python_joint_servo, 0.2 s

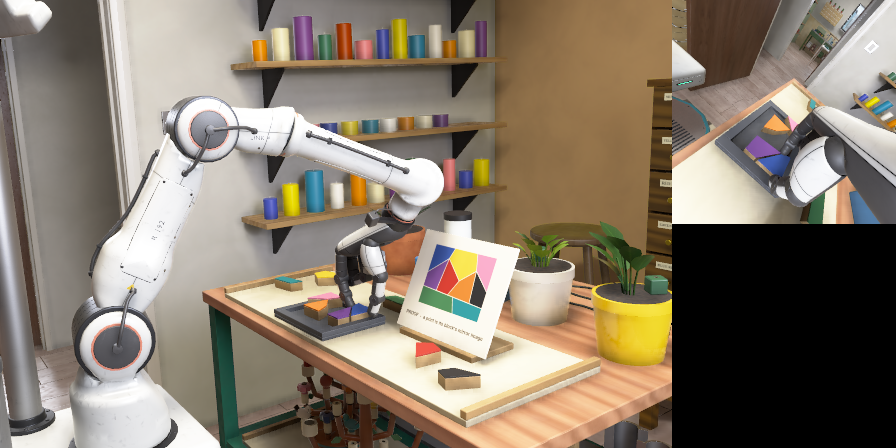R joints 11 22 91 3 102 -150, 563 26 51, -3 1 -100, -17 99 1, 25, tips 21 35 176, 22 97 178, 9 64 89, -14 61 80, -31 59 73. Torso joints 385. Base. Camera -204 -1054 483, 54 82 -20, 83 -56 -4
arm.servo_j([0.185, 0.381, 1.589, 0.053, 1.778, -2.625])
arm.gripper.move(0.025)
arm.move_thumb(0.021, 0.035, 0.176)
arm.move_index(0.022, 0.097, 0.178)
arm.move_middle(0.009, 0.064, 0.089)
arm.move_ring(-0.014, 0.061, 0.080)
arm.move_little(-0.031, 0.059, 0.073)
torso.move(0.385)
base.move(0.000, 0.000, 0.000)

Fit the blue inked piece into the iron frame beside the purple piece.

arm.servo_j([0.186, 0.381, 1.588, 0.053, 1.777, -2.625])
arm.gripper.move(0.010)
arm.move_thumb(0.021, 0.037, 0.176)
arm.move_index(0.022, 0.095, 0.178)
arm.move_middle(0.010, 0.064, 0.088)
arm.move_ring(-0.014, 0.061, 0.079)
arm.move_little(-0.030, 0.059, 0.074)
